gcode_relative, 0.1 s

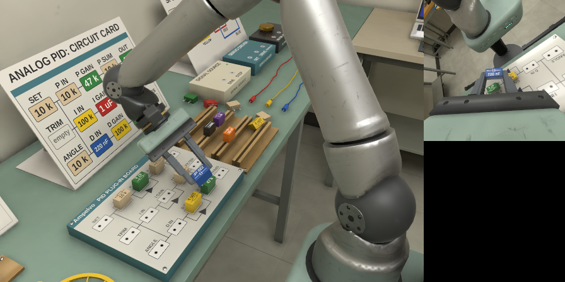R 365 -9 85, -70 -3 -71, 37 84 -40, 36. Camera 51 510 587, 39 -72 -58, -88 -48 0

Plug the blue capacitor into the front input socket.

G91 G1 X3.0 Y19.6 Z-5.4 A5.9 B-0.2 C5.4 S0.2
